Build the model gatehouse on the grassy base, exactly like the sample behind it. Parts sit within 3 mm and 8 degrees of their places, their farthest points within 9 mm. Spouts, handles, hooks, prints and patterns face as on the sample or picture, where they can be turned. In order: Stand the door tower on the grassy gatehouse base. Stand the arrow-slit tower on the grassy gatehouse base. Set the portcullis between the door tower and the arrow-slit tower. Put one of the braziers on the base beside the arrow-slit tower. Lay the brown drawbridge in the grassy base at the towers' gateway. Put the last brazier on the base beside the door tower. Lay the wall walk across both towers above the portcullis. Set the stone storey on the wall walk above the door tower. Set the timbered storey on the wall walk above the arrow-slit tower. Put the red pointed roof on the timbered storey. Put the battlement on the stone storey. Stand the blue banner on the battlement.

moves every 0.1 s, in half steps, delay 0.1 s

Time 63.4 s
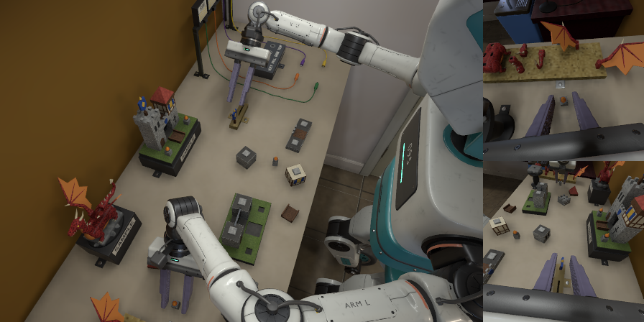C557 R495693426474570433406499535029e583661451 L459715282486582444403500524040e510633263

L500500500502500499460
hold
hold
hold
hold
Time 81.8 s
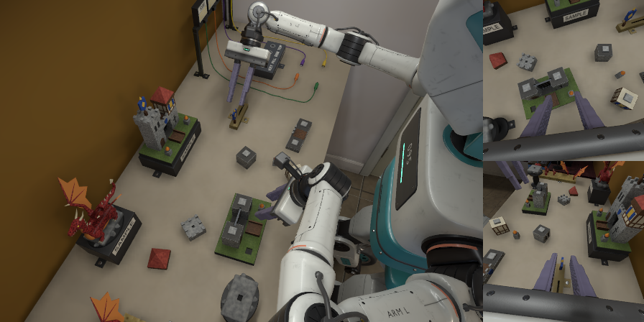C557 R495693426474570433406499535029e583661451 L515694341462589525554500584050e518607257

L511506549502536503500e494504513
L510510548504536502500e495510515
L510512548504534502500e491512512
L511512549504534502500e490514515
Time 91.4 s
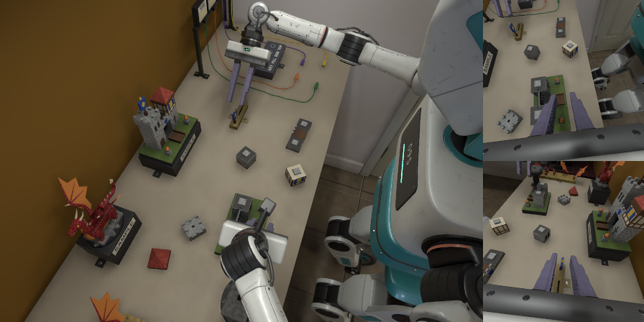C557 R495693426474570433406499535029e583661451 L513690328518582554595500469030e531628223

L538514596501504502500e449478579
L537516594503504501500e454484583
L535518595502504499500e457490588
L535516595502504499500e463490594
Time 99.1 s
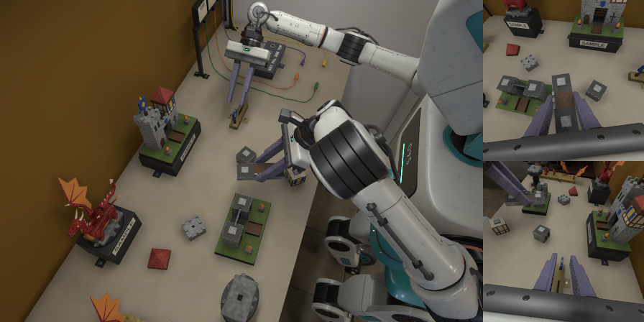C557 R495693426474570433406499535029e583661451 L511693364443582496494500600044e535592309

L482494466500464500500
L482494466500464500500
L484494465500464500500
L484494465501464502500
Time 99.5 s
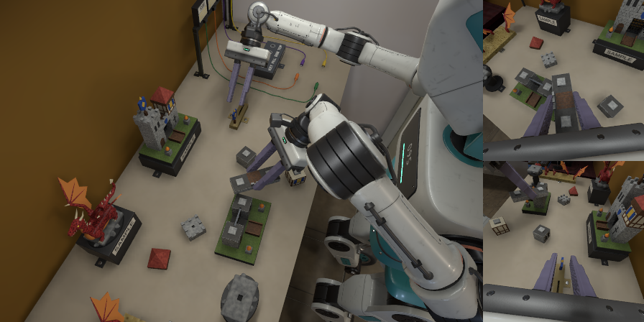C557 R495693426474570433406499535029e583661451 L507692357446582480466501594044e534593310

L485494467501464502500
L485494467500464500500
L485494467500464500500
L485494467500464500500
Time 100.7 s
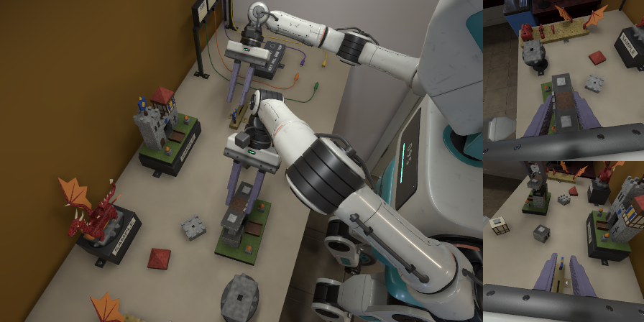C557 R495693426474570433406499535029e583661451 L498690336478582447408500538044e528599307

L499526494
L499516498
hold
hold
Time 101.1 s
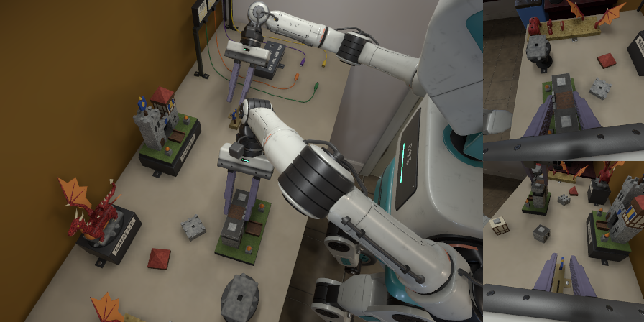C557 R495693426474570433406499535029e583661451 L497694333483582445405500530044e526603307

hold
hold
hold
L501500502
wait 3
L501504502
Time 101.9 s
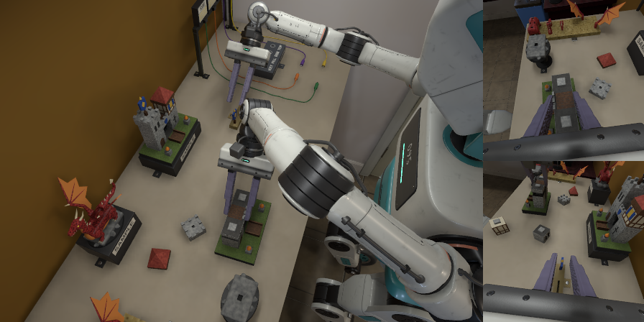C557 R495693426474570433406499535029e583661451 L497694333483582445405500530044e526603307

L501508502501500502500
L500510500
L500510500
L500512500
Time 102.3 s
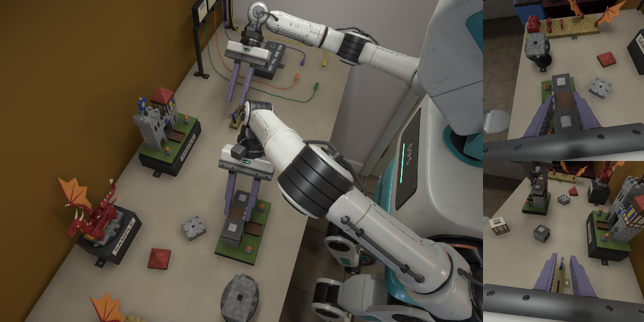C557 R495693426474570433406499535029e583661451 L497696333482582446405499530044e526603307

L500514500
L500518500e487520498
L500520500e485522495
L500522500e490518499
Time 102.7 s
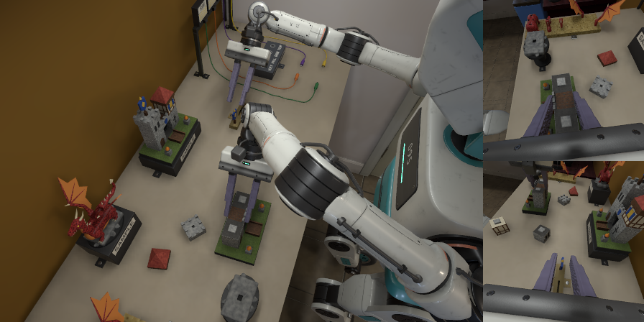C557 R495693426474570433406499535029e583661451 L497698333482582445405500530044e525605307

hold
R498502501499500498500
hold
hold
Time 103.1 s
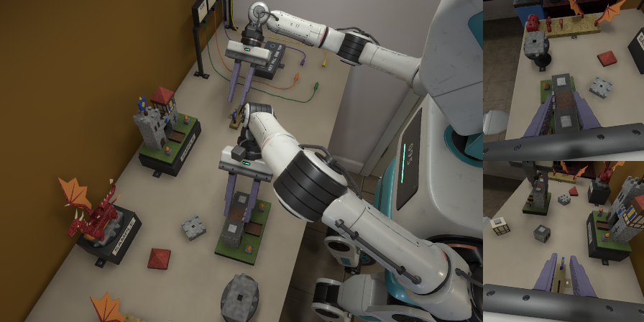C557 R495693426474569433406500535029e583661451 L497698333482581445405499530044e524606307

L502510499
L502502499502500499515
R497500499 L502500499
hold
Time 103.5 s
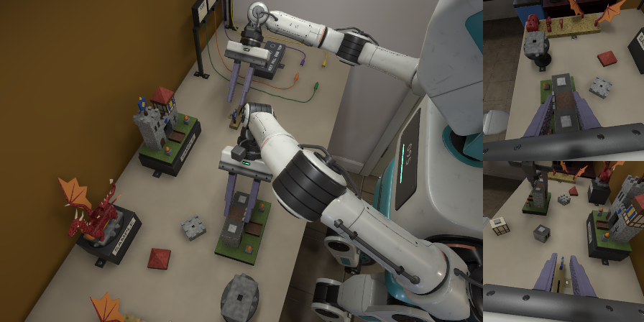C557 R495693426475569433406500535029e583661451 L497698333482581445405499530044e524606307

hold
hold
hold
L498498501
L499488503
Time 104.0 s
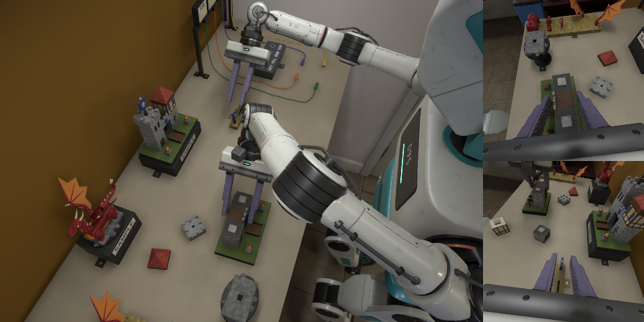C557 R495693426475569433406500535029e583661451 L497698333482582445405500530059e524606307

L501472506
L504452514500506500500
L502440520500514500500
L500450523500524500500
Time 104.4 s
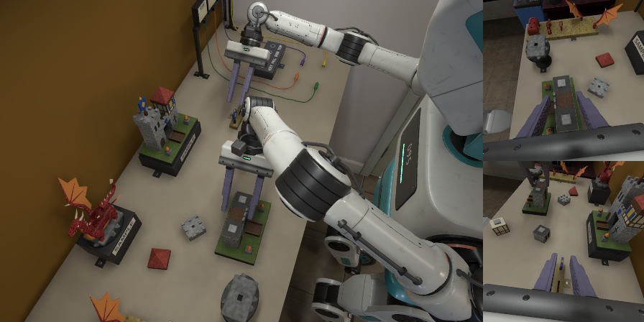C557 R495693426475569433406500535029e583661451 L497692335481582446405499532059e526603306

L497472523500532500510
L496490521500536500500
L496498521500536500500
L495504519500536500500
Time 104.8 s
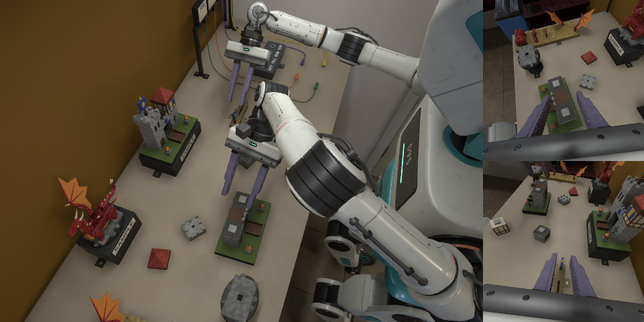C557 R495693426475569433406500535029e583661451 L497684340470582451415499552059e529598305

L495506519500536500500
L495506519500536500500
L496506521500536500500
L496506521500536500500
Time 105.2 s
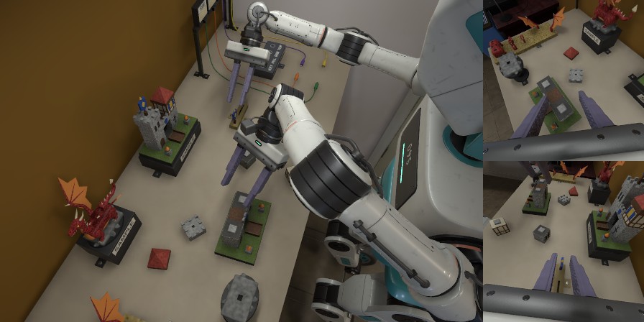C557 R495693426475569433406500535029e583661451 L496685344458582461432499573069e529596304

L496506521500536500500
L496506521500536500500
L496506521500536500500
L498506520500536500500
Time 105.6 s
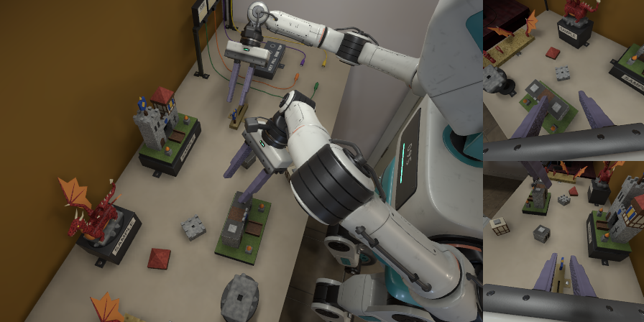C557 R495693426475569433406500535029e583661451 L495687349448582474455500589069e529594301

L498506520500536500500
L499506522500536500500
L499506522502536499500
L499506522502536499500
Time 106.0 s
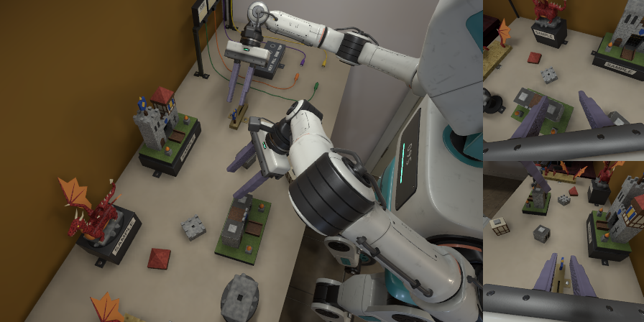C557 R495693426475569433406500535029e583661451 L494688353443582489481500598069e528593297

L499506522500536500500e495496480
L502506522499536498500
L502506522500536500500
L501508521500536500500
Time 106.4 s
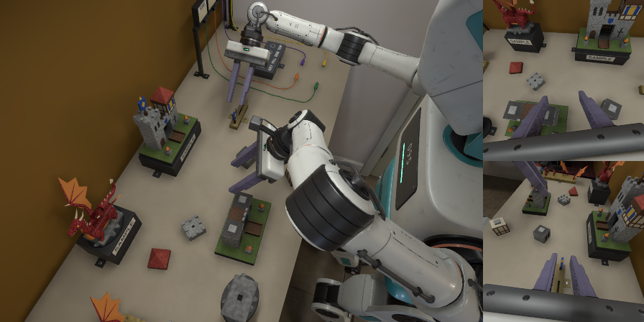C557 R495693426475569433406500535029e583660451 L494689358443582505509500600069e526593292

L501506521500536500500
L501506521500536500500
L502506520500536500500
L502506520500536500500e494506474
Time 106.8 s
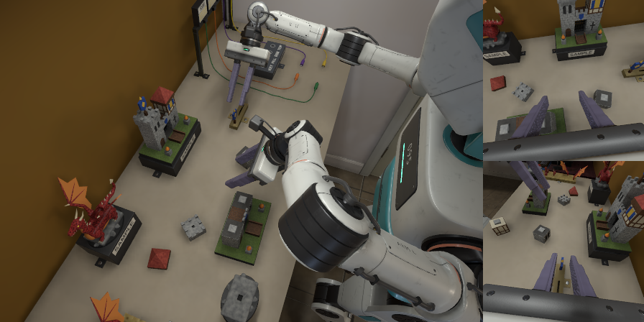C557 R495693426475569433406500535029e583660451 L495691363446582520536500593069e524595286

L503506521500536500500e494504474
L503504521500536500500e491510477
L503506521500536500500e489512474
L502506520502536499500e490514476
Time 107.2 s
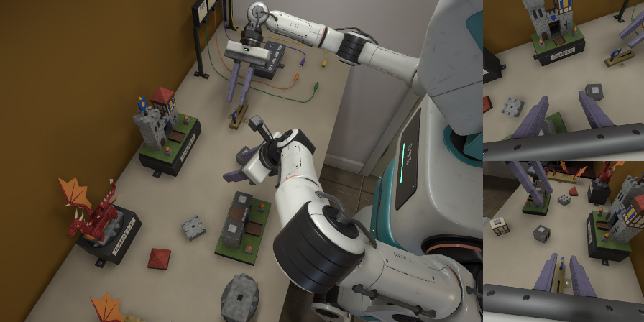C557 R495693426475569433406500535029e583661451 L495692368454582534560500580069e522596281

L504506519502536499500e492512479
L505506520500538500500
L507506519500538500500
L506506518500536500500
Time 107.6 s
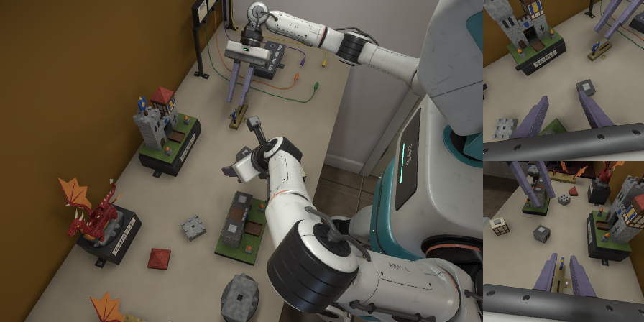C557 R495693426475569433406500535029e583661451 L496693372466582546580500560069e520599276

L504506519500536500500
L504506519500536500500
L506506518500536500500
L507506517500538500500
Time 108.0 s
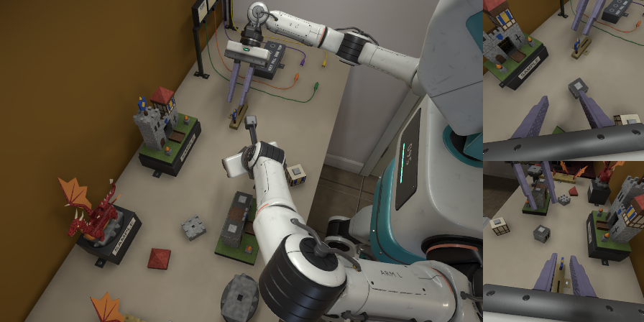C557 R495693426475569433406500535029e583661451 L497695376479582553593500536069e517604274

L507506517500538500500
L505506516500538500500
L505506516500538500500
L506506515501538502500
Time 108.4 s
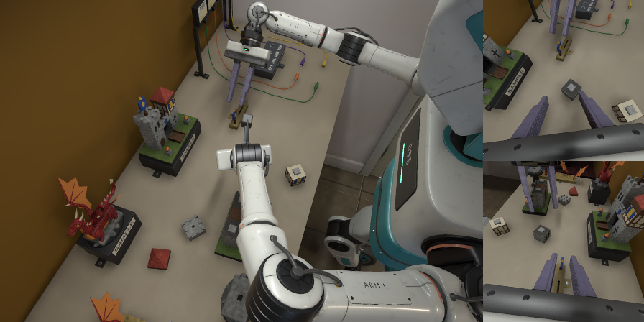C557 R495693426475569433406500535029e583661451 L499696380495582557600499509069e513616271

L506506515501536502500
L506506515501536502500
L506506515500538500500
L506506515498538501500
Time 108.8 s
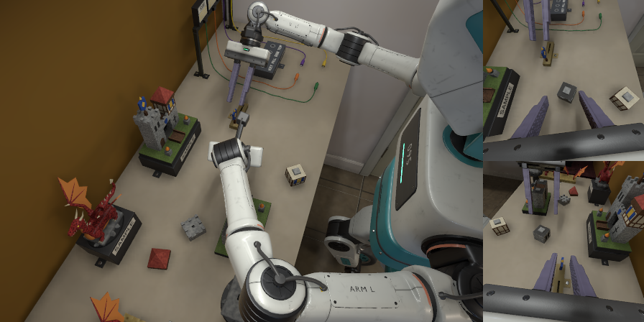C557 R495693426475569433406500535029e583661451 L500697383511582556598500481069e510627273

L505506513501536502500
L505506513501536502500
L505508513500536500500
L506512515500536500500
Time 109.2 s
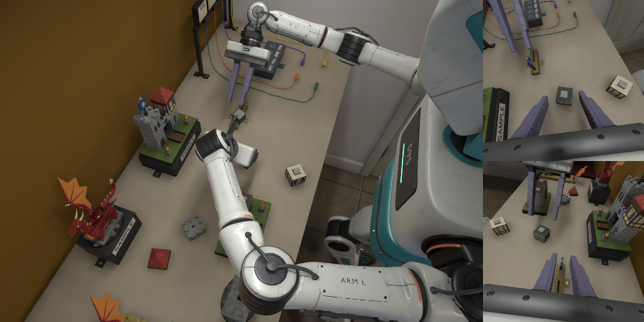C557 R495693426475569433406500535029e583661451 L501698386526582551589500455069e510634281

L505516513500532500500
L506520510500522500500
L504524507501510502500
L501516502
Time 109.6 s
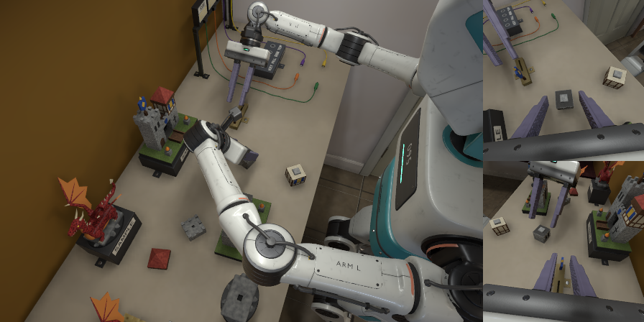C557 R495693426475569433406500535029e583661451 L503701389538582544576499435069e511639292

L500506500
hold
L500500500
L500502500
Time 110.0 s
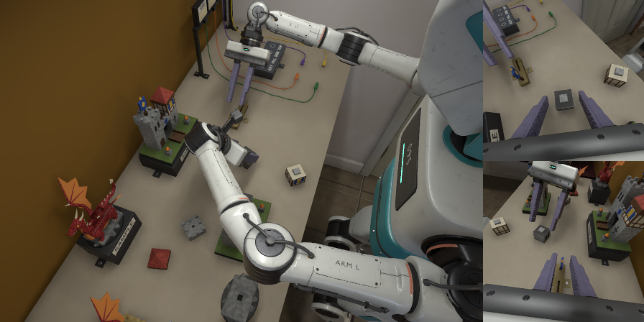C557 R495693426475569433406500535029e583661451 L503704389537582544576500435069e511640293

L501510502
L503520505
L508536509
L509546511497500499500
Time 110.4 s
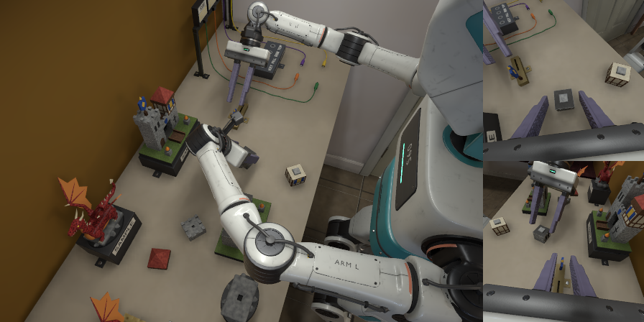C557 R495693426475569433406500535029e583661451 L503707390537582544576500434069e511642293

L507540508
L506528506
L501514502
hold
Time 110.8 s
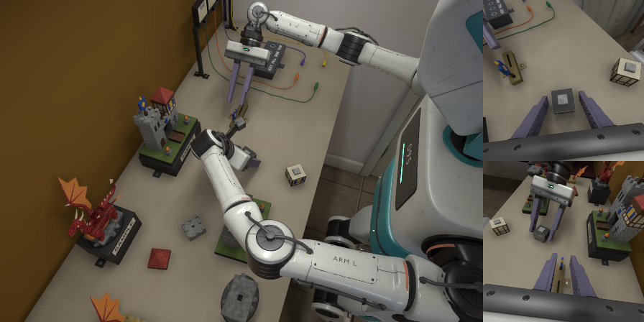C557 R495693426475569433406500535029e583661451 L505715391538582542575499434069e512646296

hold
L501500502500500500460
L500500500500500500460
L500500500500500500460
L500500500500500500460
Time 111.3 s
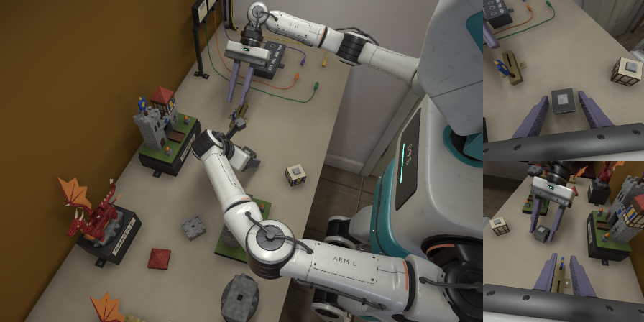C557 R495693426475569433406500535029e583661451 L505715391538582543576499434057e512646296

L500500500500500500490
L500500500500500500490
L500500500500500500490
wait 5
L500486500e499486498
L500468500e498474497
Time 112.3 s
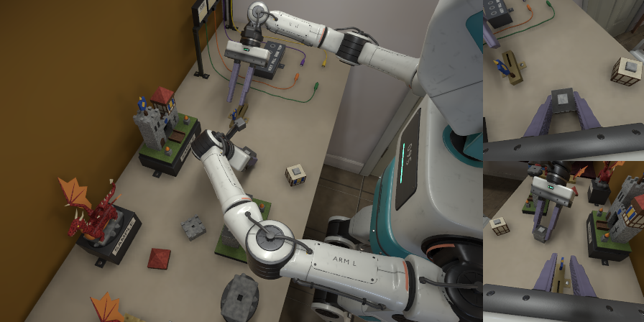C557 R495693426475569433406500535029e583661451 L505715391538582542576499434043e512646296

L498444497500494500500
L499426494500486500500
L496424489502476499500
L493436483502468499500
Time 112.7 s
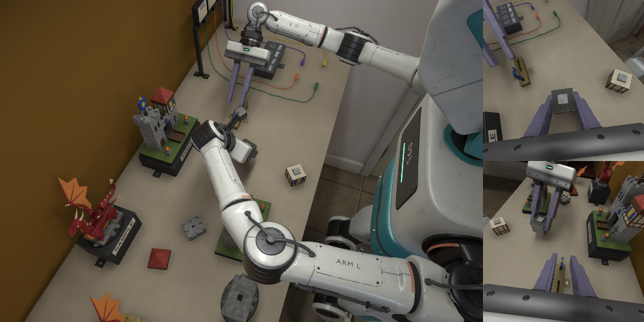C557 R495693426475569433406500535029e583660451 L505701390534582545580500440043e511639292

L492456482500466500500
L493470481500464500500
L493480481499464498500
L491486480499464498500
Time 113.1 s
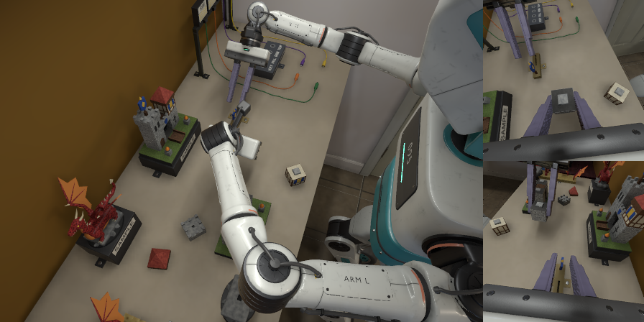C557 R495693426475569433406500535029e583660451 L503693386520582553593500464043e510629280

L491490480500464500500e509456464
L491492480500464500500
L492492479500464500500
L491492477500462500500
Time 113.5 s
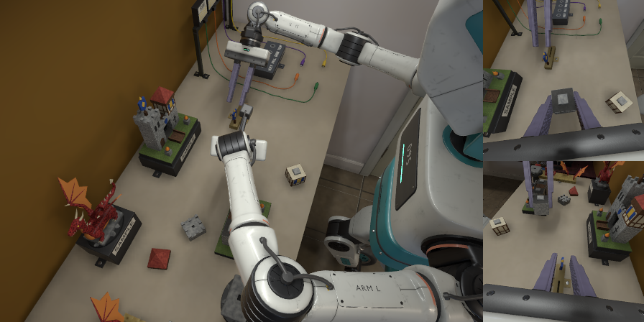C557 R495693426475569433406500535029e583661451 L501691382505582557600500491043e512620272

L491494477500462500500
L491494477499464498500
L491494477499464498500
L491494477500462500500
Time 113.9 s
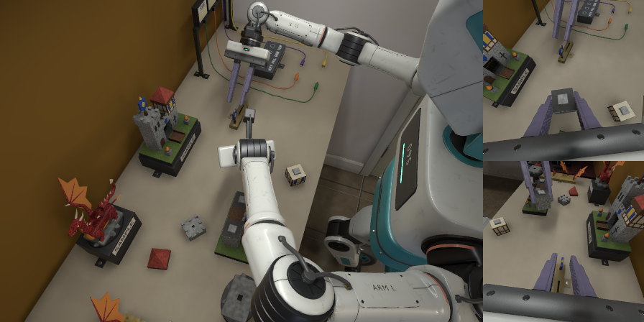C557 R495693426475569433406500535029e583661451 L499689377490582556598500519043e515610269

L493494476500462500500
L493494476500462500500e517466506
L490494476500462500500e512478505
L490494476500462500500
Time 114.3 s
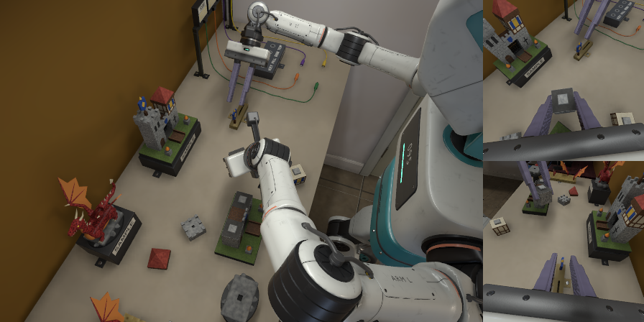C557 R495693426475569433406500535029e583661451 L497688372474582551589500546043e520599270

L492494475499462498500
L494494474499462498500
L494494474500462500500
L494494474500462500500
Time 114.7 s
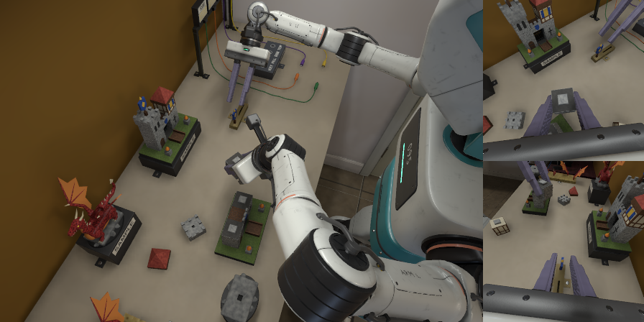C557 R495693426475569433406500535029e583661451 L495687366461582541573500569043e523595272

L494494474500462500500
L494494474500464500500e516482523
L495494475500464500500
L495494473500462500500
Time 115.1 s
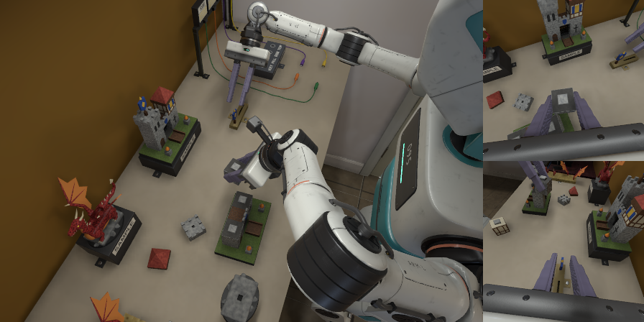C557 R495693426475569433406500535029e583661451 L494685360451582529551500586043e526591276

L495494473498462501500
L495494473498464501500
L495494473500464500500
L497494472500462500500
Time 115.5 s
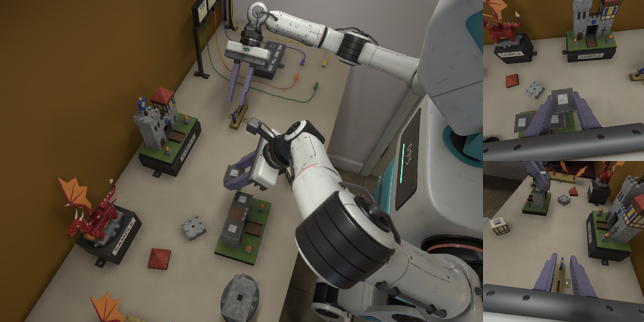C557 R495693426475569433406500535029e583661451 L493684354444582514524500597043e528589281

L497494472500462500500e513490525
L498494473500464500500e511490523
L497494472500464500500
L497494472500464500500
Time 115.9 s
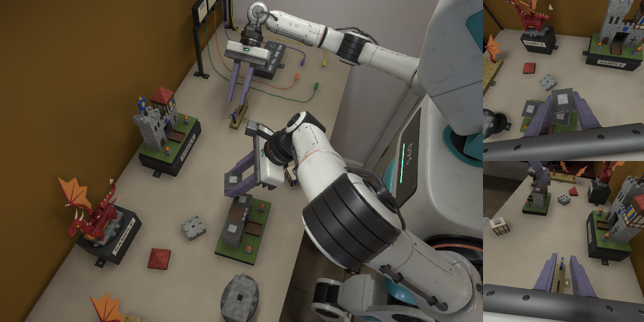C557 R495693426475569433406500535029e583661451 L492683348443582498496500600043e530587286

L498494473500464500500
L500494472498462501500
L500494472498462501500
L501494474500464500500
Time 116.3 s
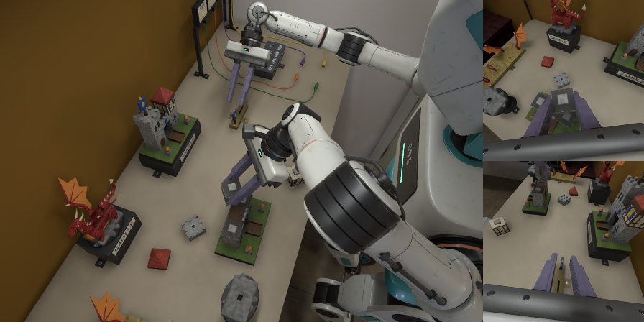C557 R495693426475569433406500535029e583661451 L492682342446582481468500595043e531587290

L501494474500464500500
L500494472500464500500
L500494472500464500500
L501494474500464500500
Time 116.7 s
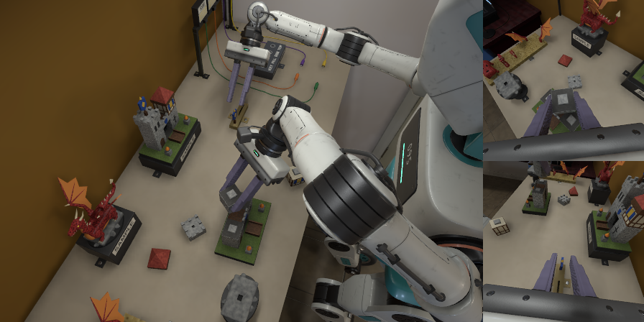C557 R495693426475569433406500535029e583661451 L492680336453582467443500582043e531588293

L501494474500464500500
L501494474498464501500
L503494473498462501500
L504494475500462500500
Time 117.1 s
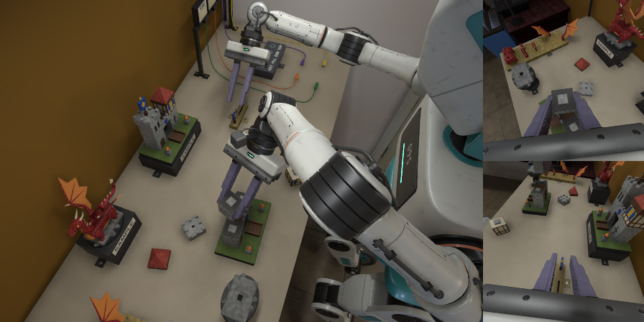C557 R495693426475569433406500535029e583661451 L492679330464582455422500563043e531589295

L502498476500464500500e499504505
L502508476500466500500
L504526479498468501500
L501544483500472500500
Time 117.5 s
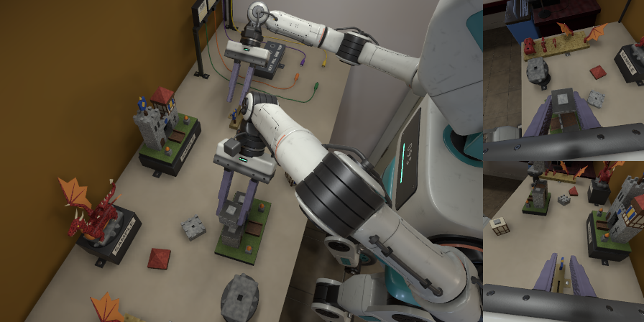C557 R495693426475569433406500535029e583660451 L493680325478582447408500539043e529591296

L501544490500484500500e478532502
L500532496e477530493
L502516499e486518492
hold
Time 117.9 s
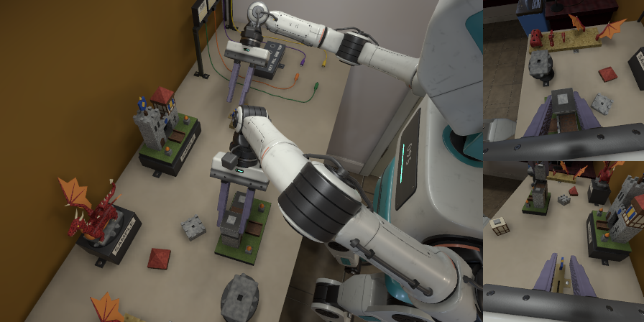C557 R495693426475569433406500535029e583661451 L493688323483582445405500530043e525597297

L500500500
hold
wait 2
L501504502501498502500
L501510502
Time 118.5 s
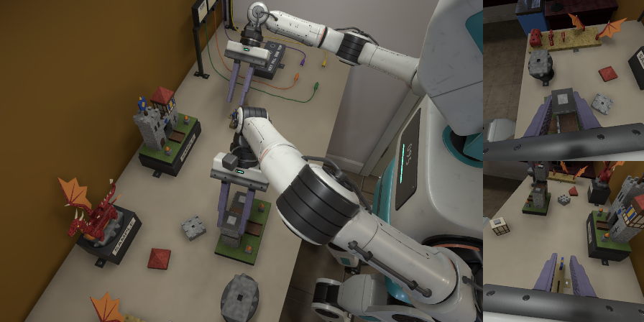C557 R495693426475569433406500535029e583661451 L493689323483582445405500530043e524598296

L501512502
L500510500
L500512500
L500514500
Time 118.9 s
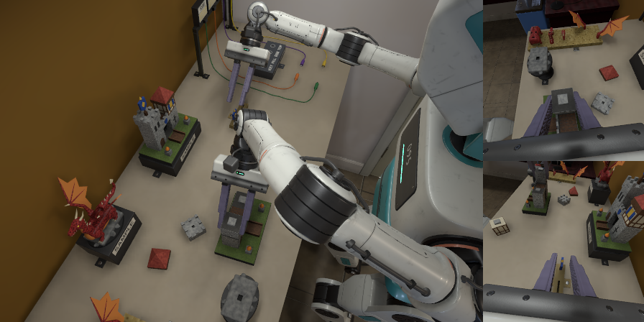C557 R495693426475569433406500535029e583661451 L493691323483582445404499529043e524599297

L501518502
L501520502
L501522502
hold
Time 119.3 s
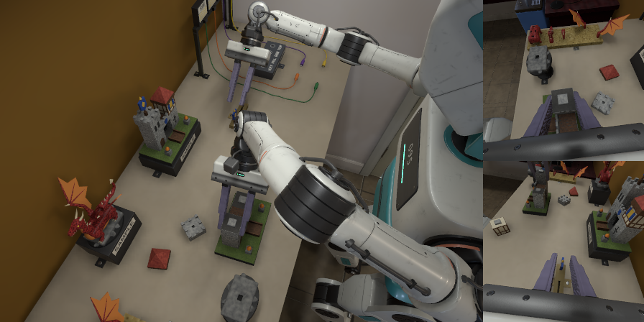C557 R495693426474569433406500535029e583661451 L493692323483582445404499529043e523600297

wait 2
L501510502
L501502502502500499515
L501500502
hold
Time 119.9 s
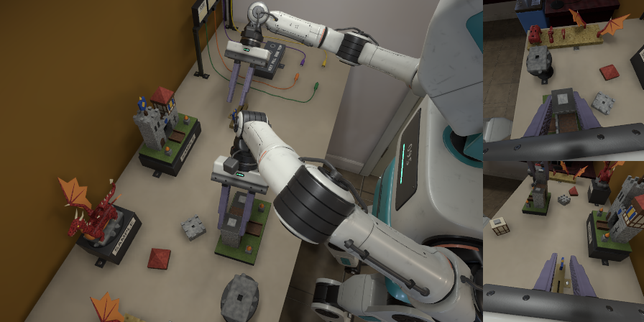C557 R495693426475569433406500535029e583661451 L493692323483582445404499529043e523600297

hold
hold
hold
L500498500
L500486500
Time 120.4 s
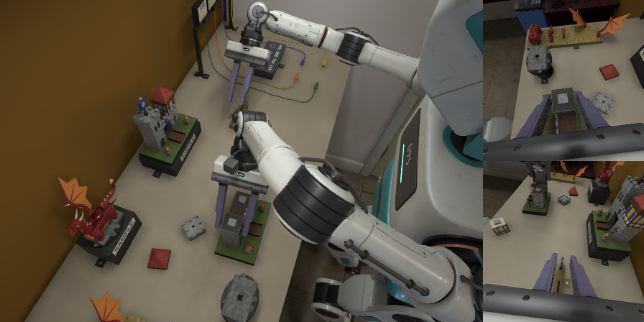C557 R495693426475569433406500535029e583661451 L494692323483582445404499529058e524600297

L501470502
L502448508500502500500
L505430513500506500500
L511428519500516500500
